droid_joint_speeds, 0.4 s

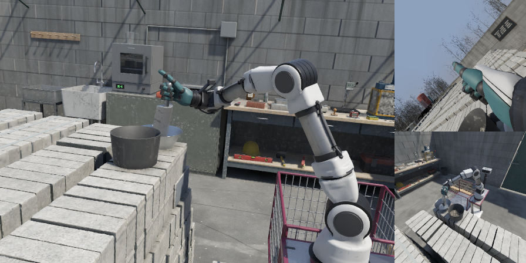R joints 103 24 -26 94 113 87 -38, 147 -722 1325, 97 -25 1, -24 -94 25, 0, tips 69 93 80, 22 41 63, 6 39 54, -12 41 47. Camera 1179 -399 1481, -95 -17 -26, -20 98 7

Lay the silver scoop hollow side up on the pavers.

[0.08, 0.22, 0.00, -0.42, -0.14, -0.19, 0.93, 1.00, 0.000, 0.000, 0.000, 0.000, 0.000, 0.000, 0.000, 0.000, 0.000, 0.000, 0.000, 0.000]
